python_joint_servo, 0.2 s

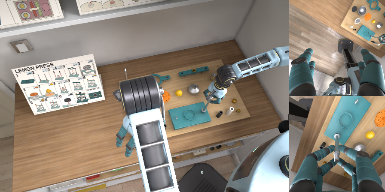R joints 107 60 -119 122 -91 73 -121, 398 -221 1046, 0 0 -100, 100 2 0, 5, tips 18 -11 130, 19 11 130, -19 6 128, -19 -4 128. L joints 160 35 -129 73 -42 115 -61, 412 260 1467, 0 0 -100, 0 -100 0, 112, tips 19 66 131, 19 -66 131, -19 -66 131, -19 66 131. Torso joints 834. Base. Camera 270 383 2047, 34 -32 -89, -68 -73 0
right.servo_j([1.859, 1.042, -2.074, 2.133, -1.582, 1.282, -2.104])
right.gripper.move(0.005)
right.move_thumb(0.018, -0.011, 0.130)
right.move_index(0.019, 0.011, 0.130)
right.move_middle(-0.019, 0.006, 0.128)
right.move_ring(-0.019, -0.004, 0.128)
left.servo_j([2.794, 0.609, -2.243, 1.267, -0.729, 2.013, -1.060])
left.gripper.move(0.112)
left.move_thumb(0.019, 0.066, 0.131)
left.move_index(0.019, -0.066, 0.131)
left.move_middle(-0.019, -0.066, 0.131)
left.move_ring(-0.019, 0.066, 0.131)
torso.move(0.834)
base.move(0.000, 0.000, 0.000)

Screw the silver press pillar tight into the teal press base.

right.servo_j([1.876, 1.049, -2.093, 2.174, -1.588, 1.276, -1.431])
right.gripper.move(0.000)
right.move_thumb(0.018, 0.007, 0.121)
right.move_index(0.019, -0.016, 0.114)
right.move_middle(-0.019, -0.016, 0.115)
right.move_ring(-0.019, 0.017, 0.115)
left.servo_j([2.793, 0.610, -2.244, 1.269, -0.730, 2.012, -1.060])
